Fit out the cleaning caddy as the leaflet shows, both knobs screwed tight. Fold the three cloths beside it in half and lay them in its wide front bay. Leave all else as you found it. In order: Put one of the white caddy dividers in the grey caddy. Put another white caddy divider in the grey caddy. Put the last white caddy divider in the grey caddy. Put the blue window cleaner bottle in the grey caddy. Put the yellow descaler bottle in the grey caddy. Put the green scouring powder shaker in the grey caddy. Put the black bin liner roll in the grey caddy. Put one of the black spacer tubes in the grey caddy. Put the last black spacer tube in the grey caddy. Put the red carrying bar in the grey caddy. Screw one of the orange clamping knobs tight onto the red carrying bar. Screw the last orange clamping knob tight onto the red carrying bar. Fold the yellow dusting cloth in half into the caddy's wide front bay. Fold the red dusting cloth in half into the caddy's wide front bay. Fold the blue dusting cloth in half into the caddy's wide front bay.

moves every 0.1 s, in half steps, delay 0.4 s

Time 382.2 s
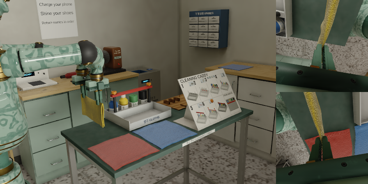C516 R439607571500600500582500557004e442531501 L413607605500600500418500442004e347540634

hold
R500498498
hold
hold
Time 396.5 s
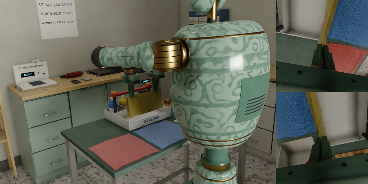C516 R515606620500600500441500581004e585531623 L481607593500600500559500419004e454540527

hold
hold
hold
hold
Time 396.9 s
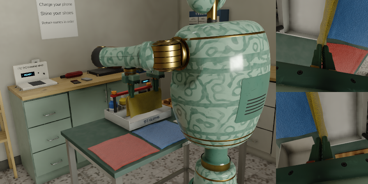C516 R515606620500600500441500581004e585531623 L481607593500600500559500419004e454540527

hold
hold
hold
hold
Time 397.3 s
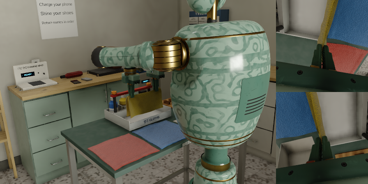C516 R515606620500600500441500581004e585531623 L481607593500600500559500419004e454540527

hold
hold
hold
hold
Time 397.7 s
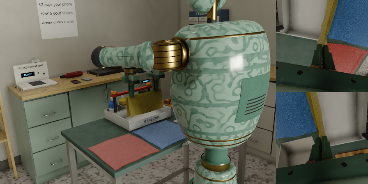C516 R515606620500600500441500581004e585531623 L481607593500600500559500419004e454540527

hold
hold
hold
hold
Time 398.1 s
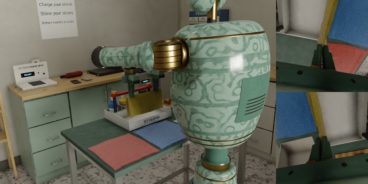C516 R515606620500600500441500581004e585531623 L481607593500600500559500419004e454540527

hold
R494500511502500502500 L494500511502500502500
R488500525505500503500 L488500525505500503500
R486502533507500505500 L486502533507500505500
R485502537509500506500 L484502536509500506500
